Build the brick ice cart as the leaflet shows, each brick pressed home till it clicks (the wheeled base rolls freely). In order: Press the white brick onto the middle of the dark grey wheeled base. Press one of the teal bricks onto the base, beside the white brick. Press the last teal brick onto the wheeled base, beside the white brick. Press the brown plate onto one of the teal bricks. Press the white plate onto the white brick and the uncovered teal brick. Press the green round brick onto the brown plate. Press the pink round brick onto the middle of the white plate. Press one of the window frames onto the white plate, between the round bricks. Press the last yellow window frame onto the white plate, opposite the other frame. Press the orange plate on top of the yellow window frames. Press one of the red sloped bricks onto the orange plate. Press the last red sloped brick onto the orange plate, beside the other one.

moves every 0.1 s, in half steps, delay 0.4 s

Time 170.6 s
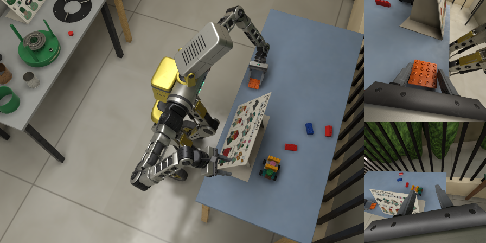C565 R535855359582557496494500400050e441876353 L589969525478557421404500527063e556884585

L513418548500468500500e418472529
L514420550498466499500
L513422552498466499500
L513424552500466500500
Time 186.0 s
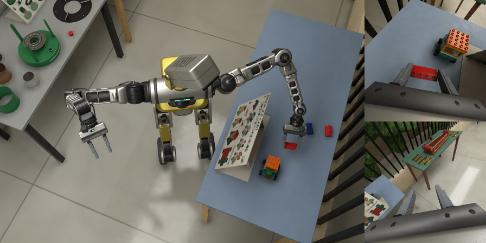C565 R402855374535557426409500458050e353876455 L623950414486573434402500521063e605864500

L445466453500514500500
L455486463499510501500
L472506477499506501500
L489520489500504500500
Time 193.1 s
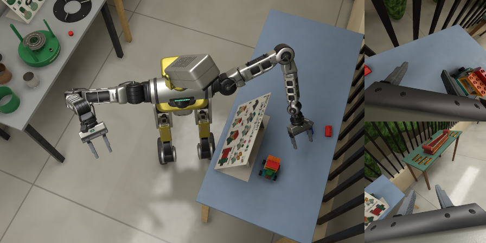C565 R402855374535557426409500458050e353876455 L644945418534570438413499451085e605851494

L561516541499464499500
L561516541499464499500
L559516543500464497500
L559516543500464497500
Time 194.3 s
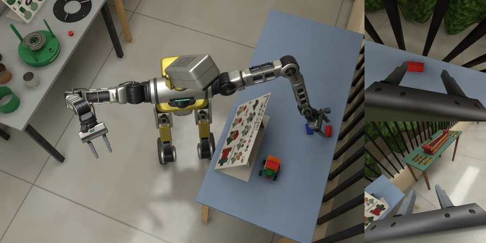C565 R402855374535557426409500458050e353876455 L681956444570568478471499404085e611860480

hold
hold
L510510501
L521520504500498497500
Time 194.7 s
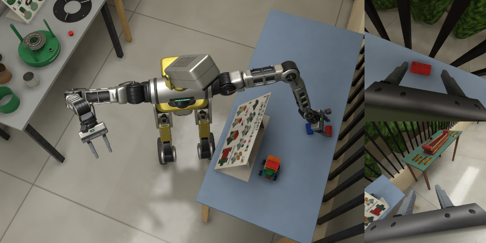C565 R402855374535557426409500458050e353876455 L683962445572568484479499402085e612865478

L525528503
L524528504
L517524503
L511520503
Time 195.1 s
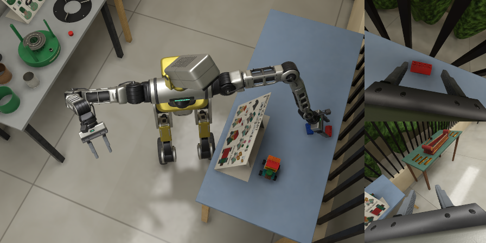C565 R402855374535557426409500458050e353876455 L684963446572568484479499402085e612866478

L504516501
L501512501
hold
hold
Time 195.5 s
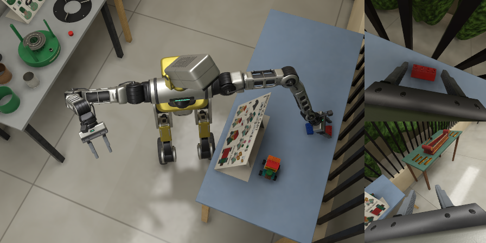C565 R402855374535557426409500458050e353876455 L689969446573567485480500402085e612873476

hold
L500500500500500500460
L500500500500500500460
L500500500500500500460
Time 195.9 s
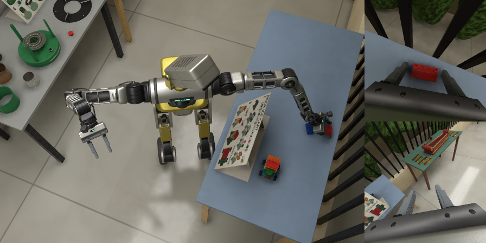C565 R402855374535557426409500458050e353876455 L689971447573567485480500402085e612876475

L500500500500500500490
L500490500500500500490
L500470500500500500490
L497446497500502500500
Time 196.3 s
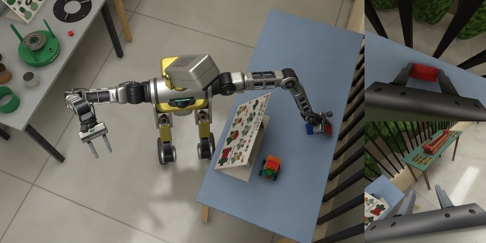C565 R402855374535557426409500458050e353876455 L690971447573567485480500402063e612876475

L490430493500506500500
L479416487500512500500
L466408480500522500500
L455404472500528500500
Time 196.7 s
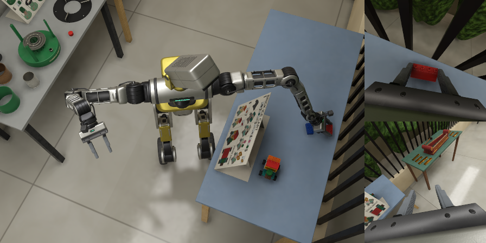C565 R402855374535557426409500458050e353876455 L689967447573567485480500402063e612873476

L448406467500532500500
L444412466500536500500
L441422466499538501500
L438438466500538503500
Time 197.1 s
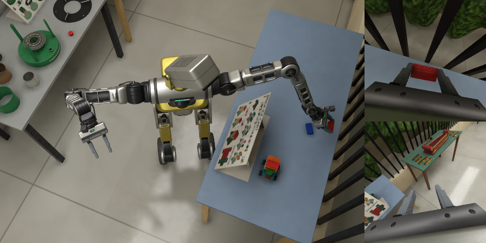C565 R402855374535557426409500458050e353876455 L683946443570567475466500406063e608852481

L438454466500540500500
L439468465500540500500
L438480466500538500500
L436488465500538500500
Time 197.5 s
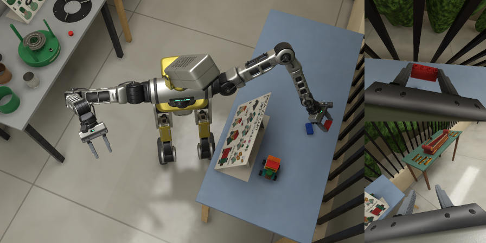C565 R402855374535557426409500458050e353876455 L670930436561567457443500418063e600839491

L436494465500538500500
L436500467499538501500
L436502467499538501500
L436500467500538500500
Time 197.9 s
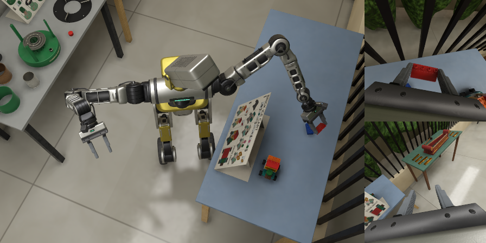C565 R402855374535557426409500458050e353876455 L658925429549567444424501435063e597839498

L435500469500538500500
L435500469500538500500
L434502470500538500500
L434506470501538501500
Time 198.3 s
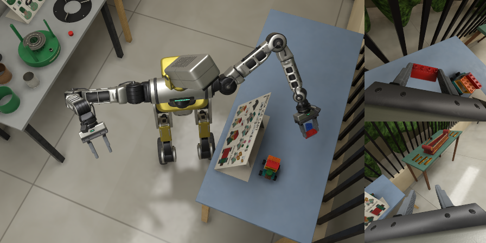C565 R402855374535557426409500458050e353876455 L643924421529567431408500461063e595845507

L434508470501538501500
L434508470500538500500
L431510470499538501500
L432514472499536501500
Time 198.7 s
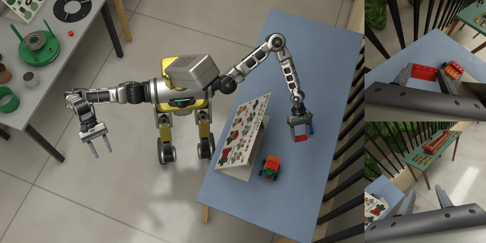C565 R402855374535557426409500458050e353876455 L629925415509567426401500488063e596850510

L434520470500536500500
L442526476500532500500
L458532483500526500500
L475534491500518500500
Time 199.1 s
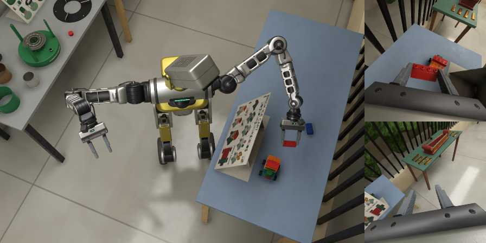C565 R402855374535557426409500458050e353876455 L615927408488567426401500516063e599856508

L487532496500510500500
L496524499500506500500
L500512500
hold
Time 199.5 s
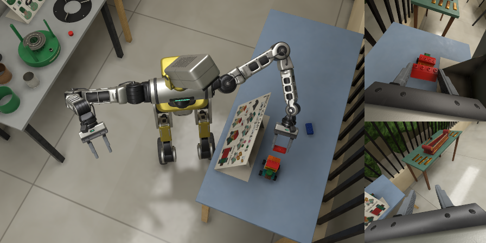C565 R402855374535557426409500458050e353876455 L606933405475567430406500534063e602860504

hold
hold
hold
hold
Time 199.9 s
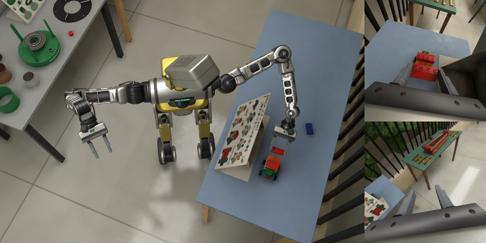C565 R402855374535557426409500458050e353876455 L604937404472567431407500537063e604863502

hold
L496500490
L492500477500498500500
L487502467
L485506465
L489516475
L494524486
L499524496
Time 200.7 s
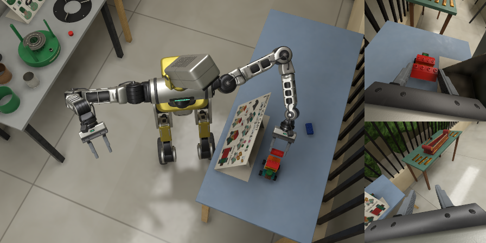C565 R402855374535557426409500458050e353876455 L603937400473567431407500537063e606863499

L500518497
L500514500
L499512499
L500510500
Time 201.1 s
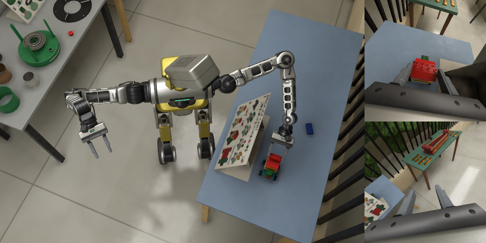C565 R402855374535557426409500458050e353876455 L601941396473567431407500537063e608865495

L501508499
L501506499
L500504500501500501500
L499504501
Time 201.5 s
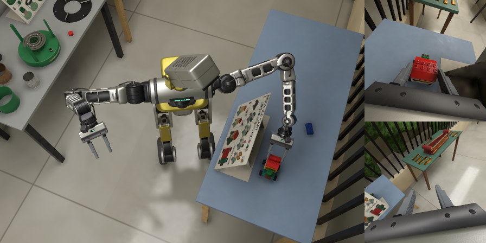C565 R402855374535557426409500458050e353876455 L601944396473567431407500537063e608866494

L499504501
hold
hold
L499510501
